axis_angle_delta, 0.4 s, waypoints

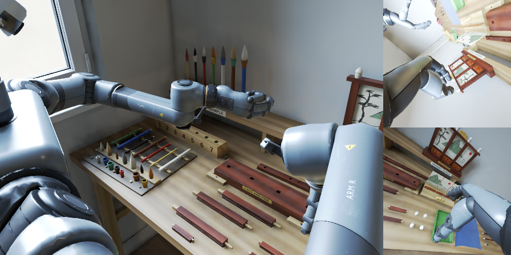R 539 -279 262, 0 0 -100, 100 0 0, 96, tips 17 -13 122, 29 106 123, 6 107 125, -18 107 121. L 666 62 334, 100 3 -6, -3 100 7, 15, tips 17 -31 124, 25 -63 125, 6 -63 124, -13 -40 67. Base. Camera 113 -542 711, 41 77 -49, 87 -49 -5

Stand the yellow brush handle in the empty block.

right position: 0.0 0.0 0.0; thumb: 0.0 0.0 0.0
left position: -5.0 -5.2 -5.5; rotation: 0.68 -0.35 -0.64 52.1; gripper: 1.5; thumb: 0.0 0.0 0.0; index: 0.0 0.0 0.0; middle: 0.0 0.0 0.0; ring: 0.0 0.0 0.0
base: 0.0 0.0 0.0
